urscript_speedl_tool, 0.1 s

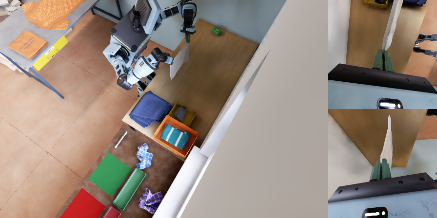R 18 1275 927, 44 85 29, -81 24 53, 3. L 154 1275 1134, 4 93 -37, -82 24 52, 4. Base. Camera 1725, -3 92 39, 100 3 0

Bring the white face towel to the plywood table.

speedl(in_tool([0.000, 0.000, 0.000, 0.00, 0.00, 0.00]), a=5) # right
rq_move(250) # right
speedl(in_tool([0.000, 0.000, 0.000, 0.00, 0.00, 0.00]), a=5) # left
rq_move(255) # left
set_base([0.012, 0.140, 0.00])
